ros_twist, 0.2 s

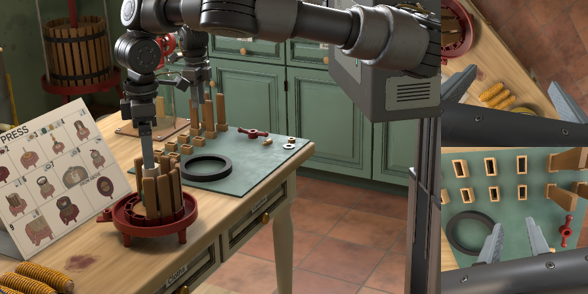R 435 -594 165, 0 0 -100, -48 -88 0, 34. L 594 152 331, 0 0 -100, 0 100 0, 110. Base. Camera 573 1552 916, -8 -92 -39, -99 12 -6

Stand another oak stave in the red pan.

right_twist: {linear: {x: -0.085, y: -0.198, z: -0.001}, angular: {x: 0.03, y: -0.01, z: -0.42}}
right_gripper: {position: 0.034}
left_twist: {linear: {x: 0.000, y: 0.000, z: 0.000}, angular: {x: 0.00, y: 0.00, z: 0.00}}
left_gripper: {position: 0.110}
cmd_vel: {linear: {x: 0.000, y: 0.000}, angular: {z: 0.00}}
